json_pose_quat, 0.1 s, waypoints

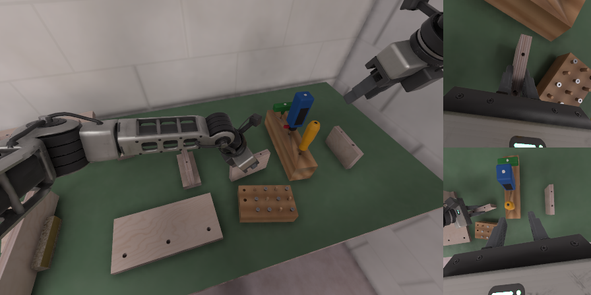R 458 -288 305, 38 13 -92, 33 -94 0, 42. L 456 -86 65, 22 -45 -87, -90 -43 0, 17. Base. Head 0 50. Camera 117 0 537, 64 1 -77, 1 -100 0
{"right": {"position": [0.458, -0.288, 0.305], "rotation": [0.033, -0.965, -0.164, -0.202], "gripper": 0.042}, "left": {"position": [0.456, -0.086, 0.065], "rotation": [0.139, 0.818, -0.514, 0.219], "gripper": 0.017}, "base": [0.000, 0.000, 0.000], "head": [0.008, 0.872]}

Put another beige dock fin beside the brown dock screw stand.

{"right": {"position": [0.457, -0.288, 0.306], "rotation": [0.033, -0.965, -0.163, -0.201]}, "left": {"position": [0.456, -0.086, 0.059], "rotation": [0.139, 0.818, -0.513, 0.219], "gripper": 0.000}, "base": [0.000, 0.000, 0.001], "head": [0.026, 0.871]}
